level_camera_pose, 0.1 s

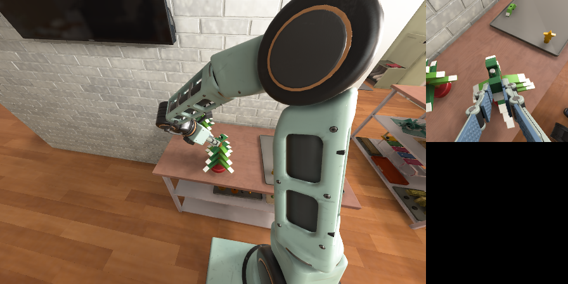R 5 457 461, 47 77 42, 67 0 -74, 20. Base. Camera 687, 0 71 71, 100 0 0
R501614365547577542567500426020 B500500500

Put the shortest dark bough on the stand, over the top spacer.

R501616365547577542567500426000
